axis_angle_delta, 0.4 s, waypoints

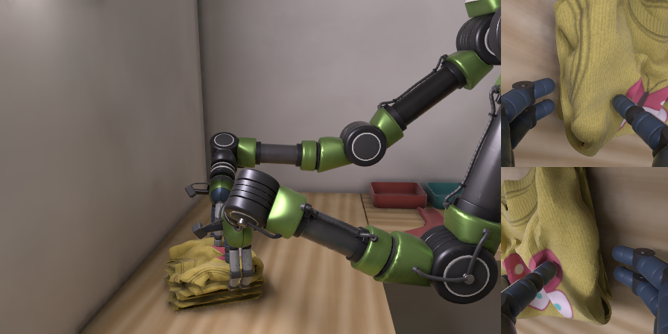R 664 98 68, -2 36 -93, 36 -87 -34, 55, tips 0 -36 145, 12 35 146, -12 37 146. L 582 221 67, 21 -26 -94, 51 -80 33, 57, tips 0 37 145, 12 -37 147, -12 -37 146. Base. Camera 283 991 467, 31 -92 -23, -95 -31 -3

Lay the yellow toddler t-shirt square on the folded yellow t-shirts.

right position: 0.4 -0.6 0.0; rotation: -0.94 -0.34 0.00 4.1; thumb: 0.0 0.0 0.0; index: 0.0 0.0 0.0; middle: 0.0 -0.1 0.0
left position: -0.3 0.5 0.0; rotation: 0.82 0.57 0.01 3.6; gripper: 5.5; thumb: 0.0 0.1 0.0; index: 0.0 0.2 0.0; middle: 0.0 0.1 0.0
base: 0.0 0.0 0.0
